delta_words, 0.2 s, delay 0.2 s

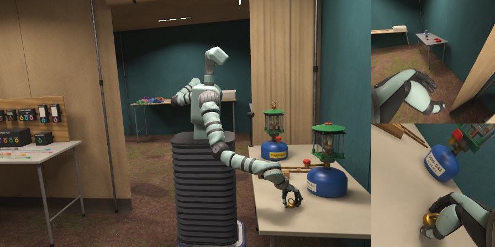R 433 626 1197, 0 100 0, 97 0 23, 35, tips 13 15 104, 18 63 105, 3 63 105. L 213 250 2424, 60 74 -30, -24 -19 -95, 30, tips 13 -18 104, 18 -61 105, 3 -60 105. Base. Camera 638, -1 18 98, 100 7 0

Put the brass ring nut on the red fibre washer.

R right 0 tipaway 0 close 9t500505500i500496500m500497500 L right 0 tipaway 0 open 1t500500500i500500500m500499500 B500500500
